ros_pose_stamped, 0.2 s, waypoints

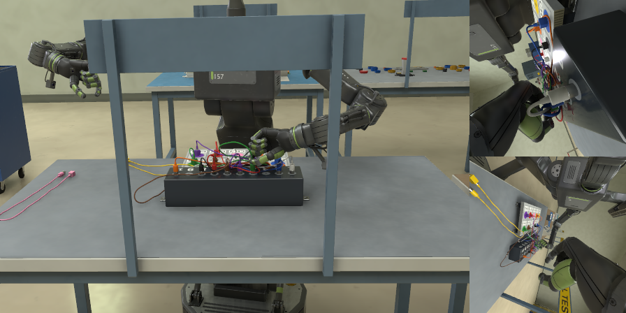R 394 -368 271, 65 57 -51, -65 76 1, 13, tips 15 27 124, 15 66 125, 6 43 74, -10 40 66, -22 39 59. L 481 132 112, 48 -76 -43, 85 53 1, 0, tips 17 -38 106, 19 -52 107, 6 -43 66, -10 -40 59, -21 -40 53. Base. Camera 1688 394 530, -92 -23 -31, -23 97 -2
right_pose: {position: {x: 0.3940, y: -0.3683, z: 0.2713}, orientation: {x: -0.299, y: 0.814, z: 0.178, w: 0.465}}
right_gripper: {position: 0.0128}
right_thumb: {thumb_x: 0.0151, thumb_y: 0.0271, thumb_z: 0.1244}
right_index: {index_x: 0.0153, index_y: 0.0664, index_z: 0.1251}
right_middle: {middle_x: 0.0065, middle_y: 0.0435, middle_z: 0.0744}
right_ring: {ring_x: -0.0096, ring_y: 0.0399, ring_z: 0.0665}
right_little: {little_x: -0.0217, little_y: 0.0391, little_z: 0.0592}
left_pose: {position: {x: 0.4809, y: 0.1325, z: 0.1122}, orientation: {x: 0.414, y: 0.739, z: -0.257, w: 0.466}}
left_gripper: {position: 0.0000}
left_thumb: {thumb_x: 0.0168, thumb_y: -0.0377, thumb_z: 0.1056}
left_index: {index_x: 0.0192, index_y: -0.0524, index_z: 0.1073}
left_middle: {middle_x: 0.0064, middle_y: -0.0435, middle_z: 0.0665}
left_ring: {ring_x: -0.0095, ring_y: -0.0400, ring_z: 0.0588}
left_little: {little_x: -0.0212, little_y: -0.0396, little_z: 0.0533}
base: {forward: 0.0000, left: 0.0000, turn_left: 0.000}

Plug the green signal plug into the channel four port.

right_pose: {position: {x: 0.3964, y: -0.3678, z: 0.2708}, orientation: {x: -0.299, y: 0.817, z: 0.174, w: 0.462}}
right_thumb: {thumb_x: 0.0148, thumb_y: 0.0266, thumb_z: 0.1249}
right_index: {index_x: 0.0151, index_y: 0.0661, index_z: 0.1251}
right_middle: {middle_x: 0.0063, middle_y: 0.0437, middle_z: 0.0739}
right_ring: {ring_x: -0.0095, ring_y: 0.0399, ring_z: 0.0665}
right_little: {little_x: -0.0215, little_y: 0.0391, little_z: 0.0593}
left_pose: {position: {x: 0.4798, y: 0.1392, z: 0.1156}, orientation: {x: 0.412, y: 0.745, z: -0.251, w: 0.460}}
left_gripper: {position: 0.0141}
left_thumb: {thumb_x: 0.0180, thumb_y: -0.0263, thumb_z: 0.1082}
left_index: {index_x: 0.0169, index_y: -0.0687, index_z: 0.1074}
left_middle: {middle_x: 0.0064, middle_y: -0.0435, middle_z: 0.0732}
left_ring: {ring_x: -0.0105, ring_y: -0.0409, ring_z: 0.0640}
left_little: {little_x: -0.0211, little_y: -0.0386, little_z: 0.0593}
base: {forward: 0.0001, left: 0.0003, turn_left: 0.000}
